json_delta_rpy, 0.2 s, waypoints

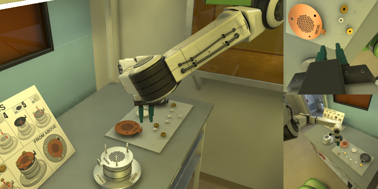R 677 -51 110, 0 0 -100, -90 -43 0, 28. Base. Camera 397 835 688, 28 -85 -45, -95 -32 0

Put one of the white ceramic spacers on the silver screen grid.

{"arm": {"position": {"x": -13.8, "y": -48.1, "z": -18.3}, "rotation": {"roll": 0.0, "pitch": 0.0, "yaw": -5.0}}, "base": {"forward": 0.0, "left": -0.1, "turn_left": 0.0}}
